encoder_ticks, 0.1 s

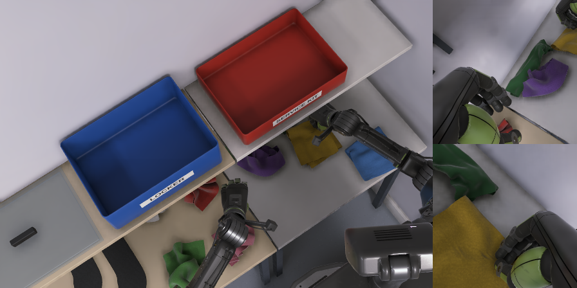R joints 26 31 -28 84 25 -60 21, 565 -264 16, 0 -1 -100, 100 4 0, 0, tips 16 43 122, 20 55 123, 4 57 124, -12 56 122, -28 58 109. L joints 52 53 -66 125 39 -56 39, 457 108 181, 18 -11 -98, -80 56 -21, 34, tips 15 -22 124, 21 -71 125, 4 -71 125, -12 -72 121, -28 -74 109. Torso joints 466. Base. Camera -29 321 1932, 36 -13 -92, -55 -83 -10
2347,2395,1727,2998,2329,1367,2287,0,16,43,122,20,55,123,4,57,124,-12,56,122,-28,58,109,2642,2646,1302,3468,2490,1415,2489,34,15,-22,124,21,-71,125,4,-71,125,-12,-72,121,-28,-74,109,466,0,0,2048

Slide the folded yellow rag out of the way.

2354,2416,1738,2970,2365,1391,2253,2,16,40,123,21,56,124,4,58,124,-12,56,122,-28,58,109,2642,2646,1302,3468,2490,1414,2489,34,15,-23,124,21,-71,125,4,-71,126,-12,-71,121,-28,-74,109,466,0,0,2048
